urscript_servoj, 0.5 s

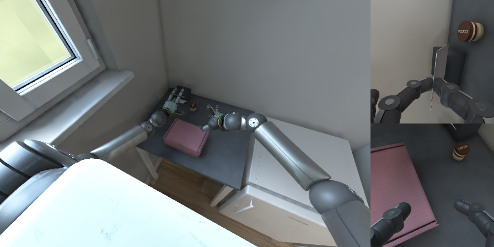R joints 51 13 -66 79 -43 -29 134, 615 146 167, 37 58 -72, 92 -33 21, 55, tips 0 -37 145, 23 103 129, 0 36 147, -23 103 129. L joints 5 37 -21 91 9 -21 39, 691 365 158, 95 4 -32, -32 -1 -95, 0, tips 0 9 144, 23 -89 140, 0 -5 146, -23 -78 145. Torso joints 914. Base. Head 26 52. Camera 122 35 783, 55 27 -79, 44 -90 0
servoj([0.8933, 0.2197, -1.1547, 1.3863, -0.7489, -0.5120, 2.3431]) # right
rq_move(144) # right
set_thumb([0.000, -0.037, 0.145]) # right
set_index([0.023, 0.103, 0.129]) # right
set_middle([0.000, 0.036, 0.147]) # right
set_ring([-0.023, 0.103, 0.129]) # right
servoj([0.0836, 0.6406, -0.3746, 1.5841, 0.1597, -0.3589, 0.6740]) # left
rq_move(255) # left
set_thumb([0.000, 0.009, 0.144]) # left
set_index([0.023, -0.089, 0.140]) # left
set_middle([0.000, -0.005, 0.146]) # left
set_ring([-0.023, -0.078, 0.145]) # left
set_torso([0.914])
set_base([0.000, 0.000, 0.0000])
set_head([0.4540, 0.9090])

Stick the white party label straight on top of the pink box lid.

servoj([0.8937, 0.2186, -1.1553, 1.3838, -0.7478, -0.5113, 2.3420]) # right
rq_move(143) # right
set_thumb([0.000, -0.038, 0.145]) # right
set_middle([0.000, 0.036, 0.146]) # right
servoj([-0.1820, 0.6110, -0.4394, 1.9036, 0.4247, -0.4378, 0.4803]) # left
set_thumb([0.000, 0.002, 0.142]) # left
set_middle([0.000, 0.008, 0.140]) # left
set_ring([-0.023, -0.077, 0.145]) # left
set_base([0.000, 0.000, 0.0001])
set_head([0.4527, 0.9079])
